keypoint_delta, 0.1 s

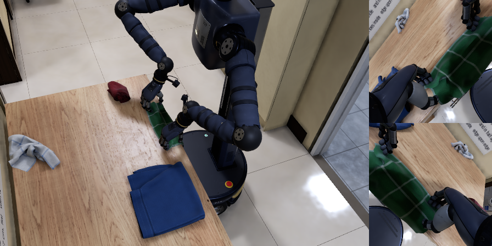R -62 1225 1207, 16 98 12, -78 19 -60, 42, tips 15 18 124, 21 76 126, 4 75 125, -12 76 122, -27 78 109. L 29 1225 995, 20 98 2, 97 -20 13, 40, tips 15 -19 124, 21 -74 125, 4 -74 125, -13 -75 121, -28 -77 109. Base. Camera 2046, 5 74 67, 100 -6 0

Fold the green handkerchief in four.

R514503506506498505500502500t500500500i500500500r500500500l500499500 L514502505505499501497501500t500500500i500500500m501499500r500501501l500500500
